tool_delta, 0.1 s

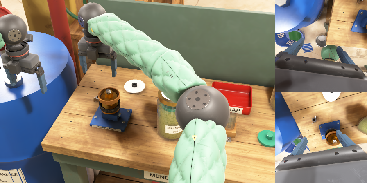R -155 695 959, 0 100 1, 97 0 -26, 98. L -383 687 878, 0 100 0, 93 0 -36, 110. Camera 1687, -2 64 77, 100 3 0

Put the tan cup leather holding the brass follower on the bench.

R463533502500499500500 L500500500500500500500
